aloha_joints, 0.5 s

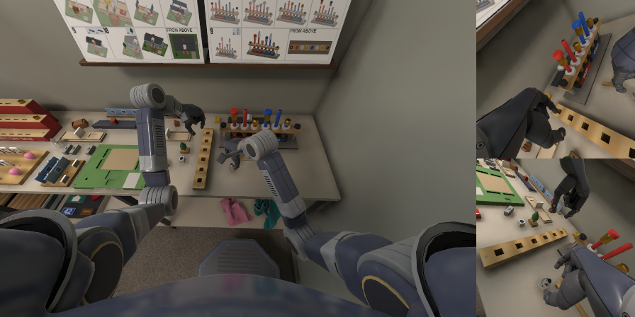R joints -17 23 -16 103 9 -87 8, 447 41 79, -6 10 -99, 86 50 0, 32, tips 15 14 125, 15 79 126, 6 43 74, -10 40 66, -22 39 60. L joints 11 40 -5 89 26 -98 -30, 563 185 134, 0 0 -100, -82 57 0, 19, tips 14 -23 124, 15 -71 126, 6 -44 74, -10 -40 66, -21 -39 59. Torso joints 561. Base. Camera 104 3 610, 56 2 -83, 3 -100 0
[0.186, 0.701, -0.085, 1.550, 0.460, -1.707, -0.523, 0.20, 0.014, -0.023, 0.124, 0.015, -0.071, 0.126, 0.006, -0.044, 0.074, -0.010, -0.040, 0.066, -0.021, -0.039, 0.059, -0.290, 0.395, -0.271, 1.797, 0.162, -1.523, 0.134, 0.33, 0.015, 0.014, 0.125, 0.015, 0.079, 0.126, 0.006, 0.043, 0.074, -0.010, 0.040, 0.066, -0.022, 0.039, 0.060, 0.561, 0.000, 0.000, 0.000]

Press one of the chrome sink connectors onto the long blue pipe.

[0.186, 0.701, -0.085, 1.550, 0.459, -1.707, -0.523, 0.20, 0.015, -0.023, 0.124, 0.015, -0.070, 0.126, 0.006, -0.044, 0.074, -0.010, -0.040, 0.066, -0.021, -0.039, 0.059, -0.287, 0.366, -0.276, 1.772, 0.155, -1.478, 0.115, 0.26, 0.015, 0.019, 0.125, 0.015, 0.073, 0.126, 0.006, 0.043, 0.074, -0.010, 0.040, 0.065, -0.021, 0.039, 0.059, 0.561, 0.000, 0.000, 0.000]
